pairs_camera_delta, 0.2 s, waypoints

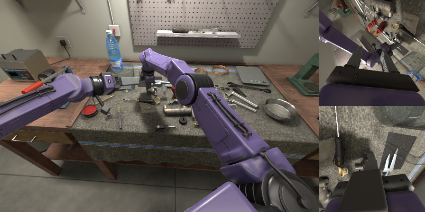R -67 -117 826, -7 51 85, -29 -83 47, 0. L -112 -90 551, 74 -18 65, -62 19 76, 55. Camera 1457, 0 -70 -72

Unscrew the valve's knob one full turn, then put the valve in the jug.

R: position x=+1 y=-4 z=-6 rotation rx=+0.0 ry=+0.3 rz=+0.4 grip=+38
